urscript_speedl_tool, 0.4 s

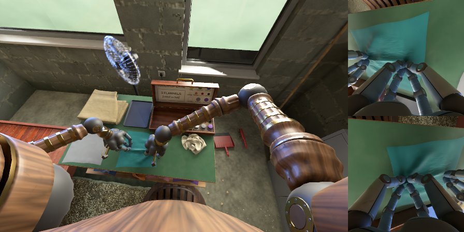R -134 846 273, -30 95 4, -58 -21 79, 11, tips 0 -16 179, 18 0 179, 0 14 180, -21 2 179. L -301 845 296, 31 95 -5, -76 22 -61, 5, tips 0 10 181, 12 -1 182, 0 -14 181, -11 -1 182. Camera 1708, 0 85 53, 100 0 0

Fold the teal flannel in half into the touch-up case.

speedl(in_tool([-0.005, -0.005, 0.000, 0.00, 0.00, 0.00]), a=5) # right
rq_move(255) # right
set_thumb([0.000, 0.012, 0.000]) # right
set_index([-0.017, 0.001, 0.000]) # right
set_middle([-0.001, -0.019, 0.003]) # right
set_ring([0.015, 0.000, 0.000]) # right
speedl(in_tool([-0.004, 0.004, 0.001, 0.00, 0.00, 0.00]), a=5) # left
rq_move(255) # left
set_thumb([0.000, -0.006, 0.001]) # left
set_index([-0.006, 0.001, 0.000]) # left
set_middle([-0.001, 0.018, 0.003]) # left
set_ring([0.005, 0.000, 0.001]) # left
